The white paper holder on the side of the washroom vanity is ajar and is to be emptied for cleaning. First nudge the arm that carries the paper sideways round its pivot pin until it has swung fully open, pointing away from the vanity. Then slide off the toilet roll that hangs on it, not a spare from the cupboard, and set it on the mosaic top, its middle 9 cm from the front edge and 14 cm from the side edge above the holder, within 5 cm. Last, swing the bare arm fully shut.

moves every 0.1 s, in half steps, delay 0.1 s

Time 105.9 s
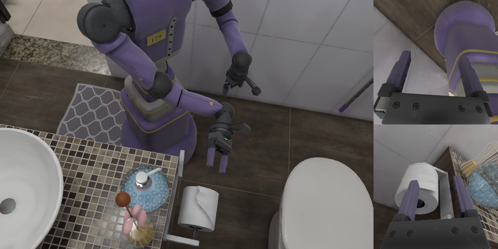C563 R530703312483502402430430511048e486685372 L556747410500600500418500442068e538689462

R496546499e504542499 L498546500e505540495
R496550499500500500500e504542499 L498548501500500500500e505540495
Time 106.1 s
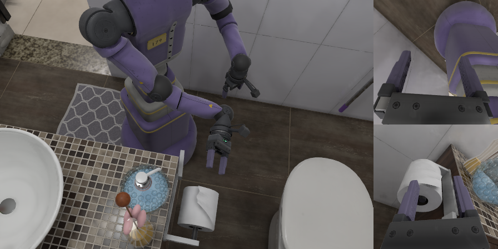C563 R530707312483502402430430511048e486689372 L556752410500600500418500442068e538693462

R498546501e505542497 L498544501e505540497
R498540501e501546496 L498542501e505540497
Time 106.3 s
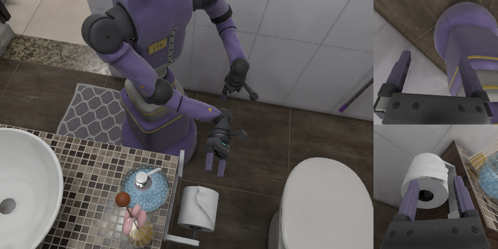C563 R530713312483502402430429511048e486694372 L556757410500600500418500442068e539698462

R496540501500500500500e500546498 L498542501e505540497
R496540501e500546498 L498540501e503540497
